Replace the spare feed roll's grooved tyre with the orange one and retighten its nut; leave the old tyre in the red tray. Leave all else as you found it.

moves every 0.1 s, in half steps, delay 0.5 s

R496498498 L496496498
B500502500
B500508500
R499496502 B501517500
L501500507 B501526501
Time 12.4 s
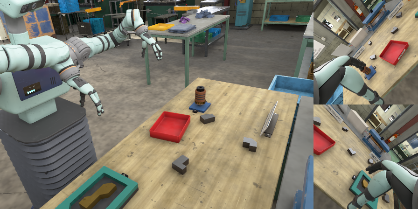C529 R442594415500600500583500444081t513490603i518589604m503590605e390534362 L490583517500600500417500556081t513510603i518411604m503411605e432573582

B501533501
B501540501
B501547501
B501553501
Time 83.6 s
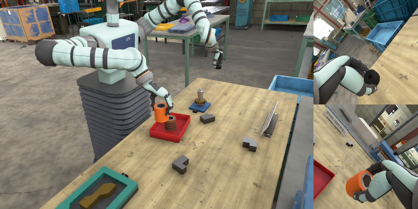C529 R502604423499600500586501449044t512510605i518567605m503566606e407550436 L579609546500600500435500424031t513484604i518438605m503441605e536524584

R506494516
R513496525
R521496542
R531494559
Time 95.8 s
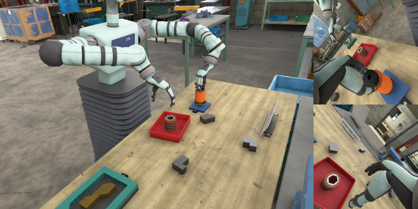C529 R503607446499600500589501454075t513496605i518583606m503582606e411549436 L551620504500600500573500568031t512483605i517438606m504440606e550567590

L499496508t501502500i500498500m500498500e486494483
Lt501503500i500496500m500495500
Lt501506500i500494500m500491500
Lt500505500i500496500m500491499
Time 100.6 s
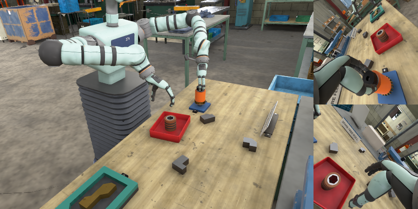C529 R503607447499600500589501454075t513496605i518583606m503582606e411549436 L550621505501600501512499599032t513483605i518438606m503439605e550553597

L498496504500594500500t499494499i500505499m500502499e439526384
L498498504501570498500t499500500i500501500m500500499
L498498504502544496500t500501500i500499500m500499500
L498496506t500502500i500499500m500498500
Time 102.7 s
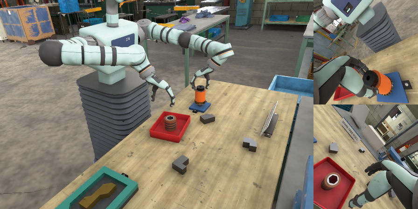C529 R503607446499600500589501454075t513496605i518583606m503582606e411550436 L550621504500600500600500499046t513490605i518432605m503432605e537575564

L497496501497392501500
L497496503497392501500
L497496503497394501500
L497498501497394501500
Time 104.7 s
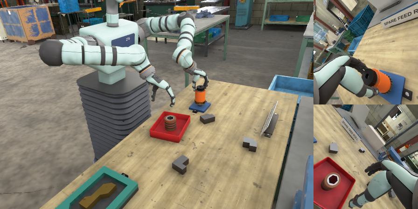C529 R503607447499600500589501454075t513496605i518583606m503582606e411549436 L549622505500600500413500450045t513490605i518432605m503432605e533547561

L498496504500606500500t501487497i500507498m500504499
L498498504500608500500t500487498i500506499
L499498502499608502500i500507499m500504499
L499496502499606502500
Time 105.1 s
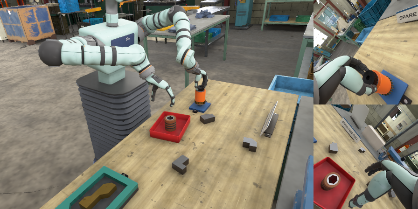C529 R503607446499600500589501454075t513496605i518583606m503582606e412549436 L550621504500600500424500435035t512484605i518436605m503438606e524540554

L498496504497608501500e550530591
L498496504497606501500
L498498504500598500500
L497498503500590500500
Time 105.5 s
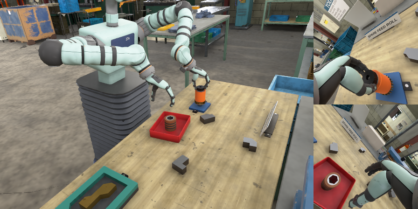C529 R503607447499600500589501454075t513496605i518583606m503582606e411549436 L550621505500600501400500504032t513482604i518437605m503438605e535537569

L497498501499584502500
L497498501499580502500e519564526
L499496502498580499500e522598525
L499496502500590500500
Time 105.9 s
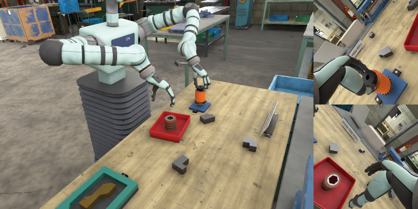C529 R503607447499600500589501454075t513496605i518583606m503582606e411549436 L550621505500600501428499569032t513482604i518437605m503438605e546542588

L497498501500602500500
L495498502499608502500
L496496500499608502500e474556413
L496494500498608499500e461552394
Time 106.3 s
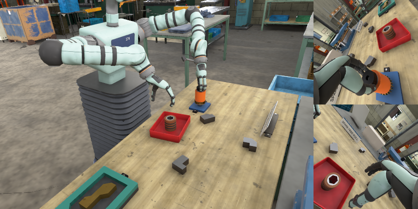C529 R503607447499600500589501454075t513496605i518583606m503582606e411549436 L550622505500600501495499600032t511482605i518437605m503438605e550550596

L495496502498606499500t501490498i500506499e443540380
L495496502501586498500t500496500i500502500m500501500e439518389
L494496504502560496500t499500500i500499500m500499500
L496496505502534496500t499501500m500498500
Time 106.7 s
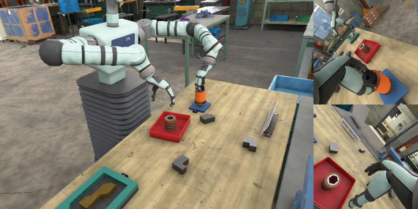C529 R503607447499600500589501454075t513496605i518583606m503582606e411549436 L550622505500600501564499577032t512482605i518437605m503438605e550568591

Lt500501500i500497500m500497500
Lt500501500i500497500m500497500
Lt500505500i500495500m500495500
Lt500506499
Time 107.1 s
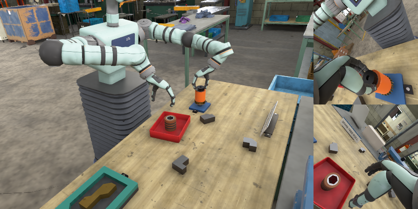C529 R503607446499600500589501454075t513496605i518583606m503582606e411549436 L550622504499600499599501511033t513483605i518437605m503438605e540576569

Li500498500
L498496506500498500500t500502500
L498498506500464500500e519528537
L498498506500418500500
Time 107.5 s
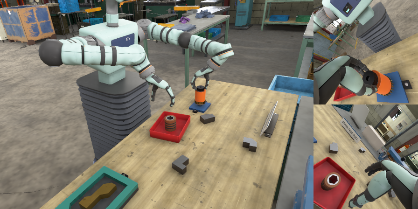C529 R503607447499600500589501454075t513496605i518583606m503582606e411549436 L550621505500600499600500496037t513485605i518435605m503436605e537575563

L499496506500396500500
R500496504 L500496504500392500500
L499496502497392501500
L497496501497392501500
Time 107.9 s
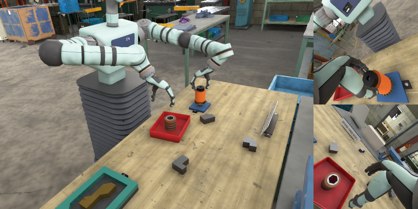C529 R503607446499600500589501454075t513496605i518583606m503582606e411549436 L550621504500600500600500497047t512491604i518431605m503432605e537575564

L497498503497392501500
L498498504497392501500
L499496502497394501500e507486518
L497496501499394502500
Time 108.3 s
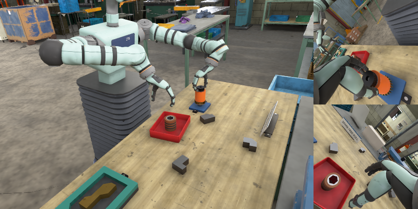C529 R503607447499600500589501454075t513496605i518583606m503582606e411549436 L550622505501600501578498563047t512491605i518431605m503432605e546584585

L497498501500392500500
L498496499500392500500
L500496500500392500500
L499496502501392498500
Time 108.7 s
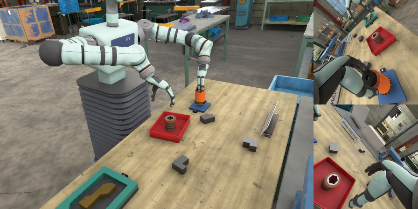C529 R503607447499600500589501454075t513496605i518583606m503582606e411549436 L550622505501600501505499600047t512491605i518431605m503432605e550583601

L497496501501392498500
L497496501503394499500e470446409
L499494502503410499500
L497496503503430499500e465420430
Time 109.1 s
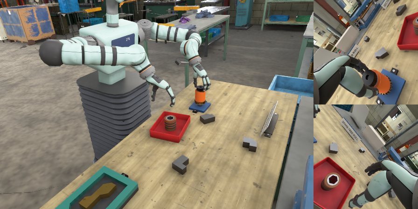C529 R503607447499600500589501454075t513496605i518583606m503582606e411550436 L550622505499600501438499579047t512491605i518431605m503432605e550580595

L494500504502440501500e445372424
L500494504502444501500t500497500i500503500m501503500e425370422
L505490504501448498500t500492500i500509500m501505500e419412430
L503490503499456497500t500489500i500507500m500505500e435458444
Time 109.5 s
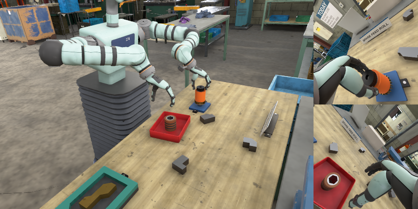C529 R503607446499600500589501454075t513496605i518583606m503582606e411550436 L550622505499600500400499498047t512491605i518431605m503432605e545572577

L503492503500472500500t500495500i500505500m500505500e461486468
L501496503500498500500i500499500m500505500e486494492
L500496504500548500500t501498500i500502500m500501500e517484522
L499498506500590500500t501492498i500505499
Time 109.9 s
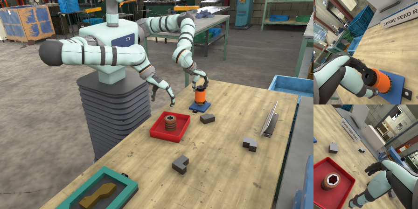C529 R503607446499600500589501454075t513496605i518583606m503582606e411549436 L549622505499600500410499456047t512491605i518431605m503432605e533548561

L498498504500604500500t501487497i499508498m500501499
L499496502500606500500t500486497i499508499m500503499
L499496502499608502500i499508499
L499496502499608502500i500509498m500504499
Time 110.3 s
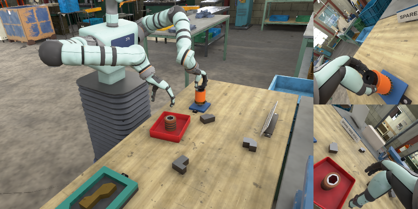C529 R503607446499600500589501454075t513496605i518583606m503582606e412549436 L550622504500600500425500433035t512484605i518436606m503437605e524541554

L498496504498608499500e551530589
L498496504498606499500
L498496504499598502500
L498498504499590502500
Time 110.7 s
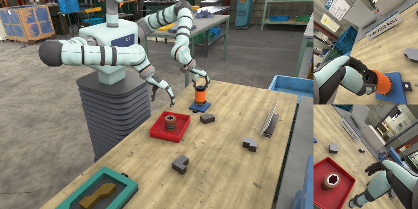C529 R503607447499600500589501454075t513496605i518583606m503582606e411550436 L550622505500600501400500503033t513483604i518437605m503438605e534537568

L497498503499584502500
L497496501500580500500e519558528
L499496502500580500500e524600525
L499496502499590502500
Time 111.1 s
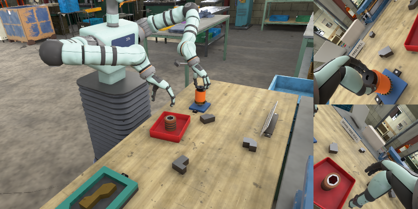C529 R503607447499600500589501454075t513496605i518583606m503582606e411549436 L550622505500600501435500576032t512482604i518437605m503438605e545542587

L499496502497602501500
L497496503497608501500
L496496500500608500500
L496494500500608500500e458552390
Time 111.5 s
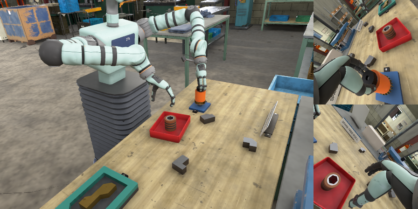C529 R503607446499600500589501454075t513496605i518583606m503582606e411549436 L550622505500600501487499599032t511482604i518437605m503438605e549549595

L495494502498606499500t501490498i500507499m501503499e443546380
L496496505501586498500t500496500i500503500m500501500e440520391
L494496504502562496500t499500500i500499500m500499500
L496496505502534496500t500501500m500498500
